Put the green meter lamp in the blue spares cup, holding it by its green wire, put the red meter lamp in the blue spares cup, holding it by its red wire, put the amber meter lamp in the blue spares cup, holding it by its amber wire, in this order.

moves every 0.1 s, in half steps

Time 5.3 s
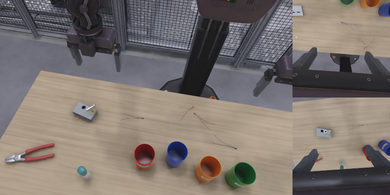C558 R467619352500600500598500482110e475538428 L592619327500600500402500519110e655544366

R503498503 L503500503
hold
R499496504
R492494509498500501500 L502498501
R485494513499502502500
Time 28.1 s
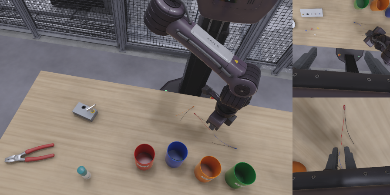C558 R569686335500600500569500572014e513588374 L615596323500600500402500519110e659526386

R499532504
R501534502500498500500
R499530502
R499522504
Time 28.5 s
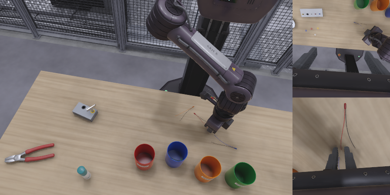C558 R569694335500600500568500573014e515592374 L615596323500600500402500519110e659526386

R499512502
R499508502
R499506502
hold
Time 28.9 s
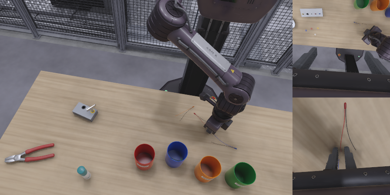C558 R569695335500600500568500573014e516593374 L615596323500600500402500519110e659526386

hold
R499504502500500500497
R499504502500500500496
hold
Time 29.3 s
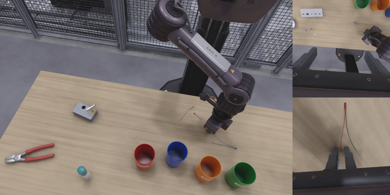C558 R569695335500600500568500573014e516593374 L615596323500600500402500519110e659526386

hold
R499502502500500500497
hold
R499502502500500500497
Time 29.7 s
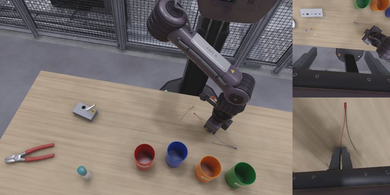C558 R569695335500600500568500573004e516593374 L615596323500600500402500519110e659526386

hold
hold
hold
R499492504
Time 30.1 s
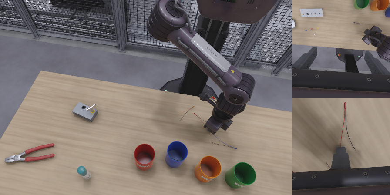C558 R569695335500600500568500573000e516593374 L615596323500600500402500519110e659526386

R499478504
R499454502
R496436501499498498500
R489428493500492494500e476460503
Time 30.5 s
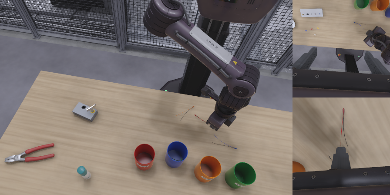C558 R569685335501600500567499574000e513588374 L615596323500600500402500519110e659526386

R481426485500486487500e467454510
R469424472500478479500e449460517
R456424459498470471500
R450426452494466466500
